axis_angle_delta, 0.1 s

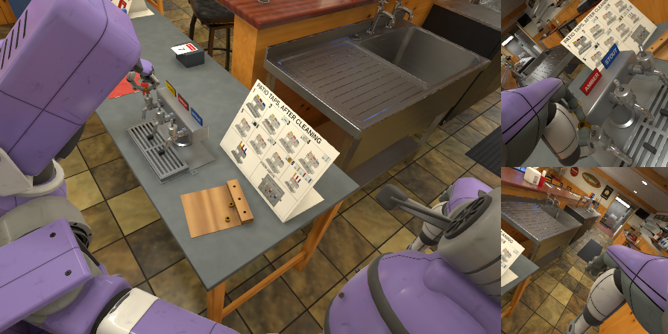R 498 -453 522, 21 7 -97, 97 12 22, 96, tips 15 -12 123, 21 106 124, 4 106 125, -12 107 122. L 471 460 204, 11 -2 -99, -87 49 -10, 5, tips 18 -32 106, 19 -60 108, 6 -45 65, -10 -42 58. Base. Camera 147 -443 857, 47 47 -75, 78 -61 10

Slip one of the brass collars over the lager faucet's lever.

right position: 0.0 0.0 0.0
left position: 0.0 0.0 -1.6; gripper: 0.0; thumb: 0.0 -0.3 -0.2; index: 0.1 0.4 -0.2; middle: 0.0 0.0 0.0; ring: 0.0 0.1 0.1
base: 0.0 0.0 0.0
